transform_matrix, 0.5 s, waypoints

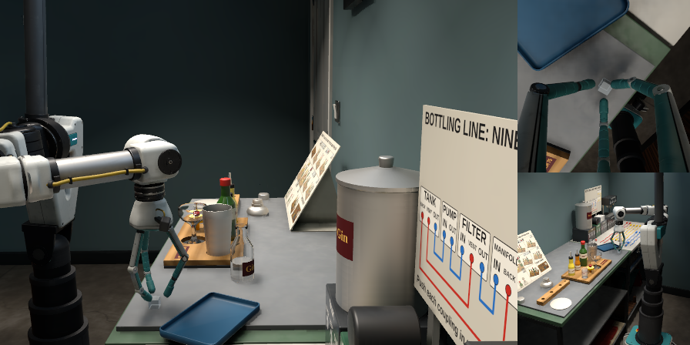R 378 -346 45, 0 0 -100, -100 -4 0, 30, tips 0 -23 199, 17 10 198, -18 11 198. Base. Camera 615 -1276 481, -2 98 -19, 100 2 -2
matrix: 0.036 -0.999 -0.004 0.378 -0.999 -0.036 0.002 -0.346 -0.003 0.004 -1.000 0.045; gripper: 0.030; thumb: 0.000 -0.023 0.199; index: 0.017 0.010 0.198; middle: -0.018 0.011 0.198
base: 0.000 0.000 0.000

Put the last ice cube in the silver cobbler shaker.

matrix: 0.041 -0.999 -0.003 0.379 -0.999 -0.041 0.002 -0.345 -0.002 0.003 -1.000 0.029; thumb: 0.000 -0.021 0.199; middle: -0.017 0.010 0.199
